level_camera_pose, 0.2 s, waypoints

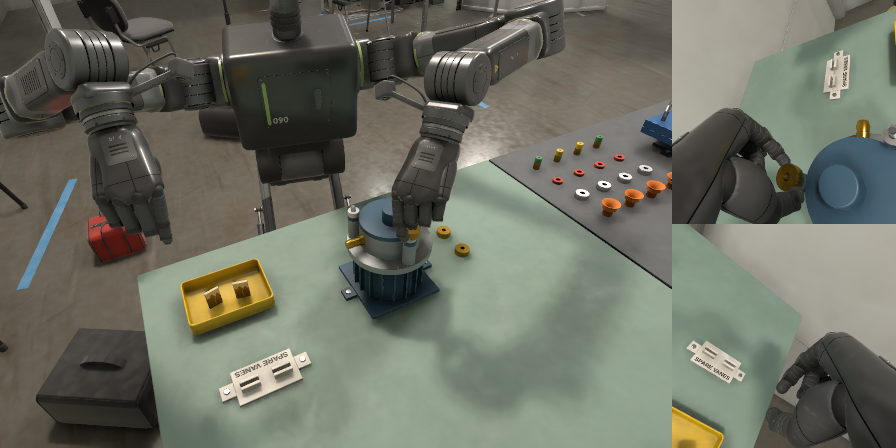R -248 368 436, 1 100 0, 42 0 -91, 7, tips 15 31 124, 15 63 125, 6 44 74, -10 40 66, -22 39 60. L 91 438 501, 1 100 0, 50 0 86, 13, tips 16 -27 124, 15 -66 125, 6 -45 63, -10 -41 57, -22 -42 51. Base. Camera 1417, -3 65 76, 100 5 0
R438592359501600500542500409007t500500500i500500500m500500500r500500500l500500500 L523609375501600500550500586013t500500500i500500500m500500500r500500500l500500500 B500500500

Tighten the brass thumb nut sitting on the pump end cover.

R438592359500600500542500409007t499500500i500500499m500499499 L523609375500600500582500558000t499489497i502510497r499500500l501501501
